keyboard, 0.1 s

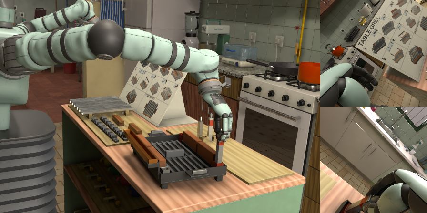R 175 335 939, 1 100 -1, 34 -1 -94, 8, tips 13 29 104, 18 50 105, 4 50 105. L -255 223 1797, 0 100 -1, -100 0 -2, 40, tips 13 -13 104, 18 -65 105, 3 -66 105. Base. Camera 1340, 1 27 96, 100 -4 0

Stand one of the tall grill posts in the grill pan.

R> f2 x8
